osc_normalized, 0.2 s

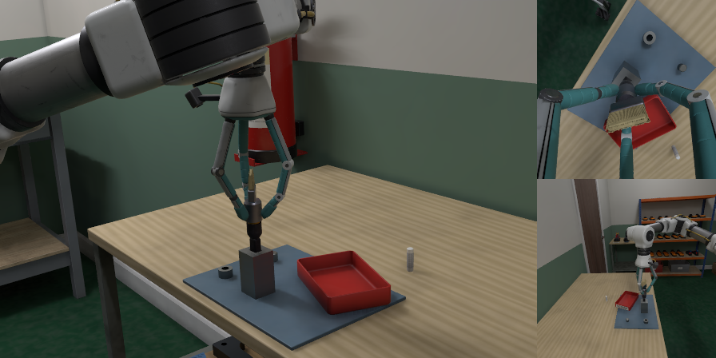R 462 -317 142, 0 0 -100, 100 -7 0, 23, tips 0 -18 199, 16 9 199, -15 9 200. Base. Camera -216 -1017 476, 68 67 -28, 69 -72 -5

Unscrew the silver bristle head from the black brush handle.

[0.000, 0.000, 0.000, 0.000, 0.000, 0.000, 0.72, 0.000, -0.019, 0.007, 0.019, 0.007, 0.006, -0.026, 0.013, 0.007, 0.000, 0.000, 0.000]
